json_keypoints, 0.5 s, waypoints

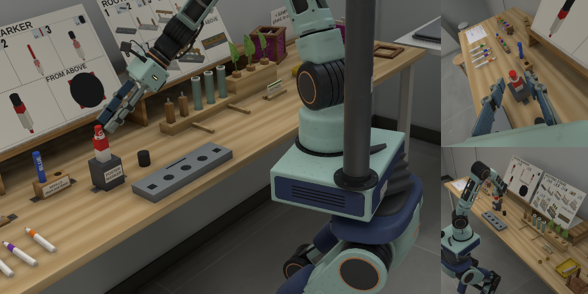R 548 141 955, 43 63 -64, 84 -55 2, 50. Base. Camera -404 1167 1572, 47 -75 -47, -87 -49 -8
{"arm": {"points": [495.9, 65.2, 1032.2, 518.5, 160.3, 954.3, 576.7, 122.1, 955.7]}, "base": [0.0, 0.0, 0.000]}

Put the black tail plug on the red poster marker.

{"arm": {"points": [515.0, 50.3, 1019.8, 506.1, 97.8, 904.6, 573.1, 81.3, 913.6]}, "base": [0.1, 0.3, 0.000]}
